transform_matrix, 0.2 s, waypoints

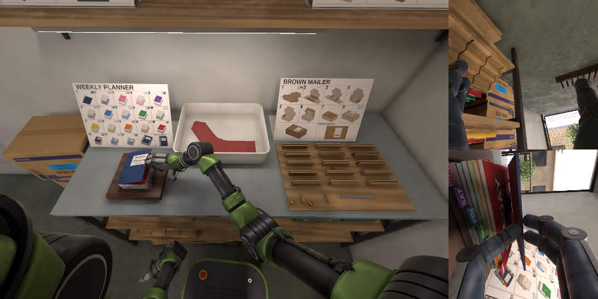R 472 352 905, -10 99 -7, -4 6 100, 1, tips 0 -11 145, 12 8 146, -12 7 147. L 159 366 460, 9 49 -87, -89 44 16, 126, tips 0 75 145, 12 -74 147, -12 -74 147. Base. Head 6 53. Camera 106 10 1522, 60 6 -80, 10 -100 0
right matrix: -0.994 -0.042 -0.102 0.472 -0.104 0.064 0.993 0.352 -0.035 0.997 -0.068 0.905; gripper: 0.001; thumb: 0.000 -0.011 0.145; index: 0.012 0.008 0.146; middle: -0.012 0.007 0.147
left matrix: -0.454 -0.887 0.089 0.159 -0.754 0.435 0.491 0.366 -0.474 0.156 -0.867 0.460; gripper: 0.126; thumb: 0.000 0.075 0.145; index: 0.012 -0.074 0.147; middle: -0.012 -0.074 0.147
base: 0.000 0.000 0.000
head: 0.099 0.919

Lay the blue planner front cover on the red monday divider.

right matrix: -0.999 0.037 -0.018 0.476 -0.017 0.020 1.000 0.314 0.038 0.999 -0.019 0.918; gripper: 0.007; thumb: 0.000 -0.014 0.144; index: 0.012 0.012 0.145; middle: -0.012 0.011 0.146
left matrix: -0.454 -0.887 0.089 0.159 -0.754 0.435 0.492 0.365 -0.475 0.156 -0.866 0.460
head: 0.097 0.919
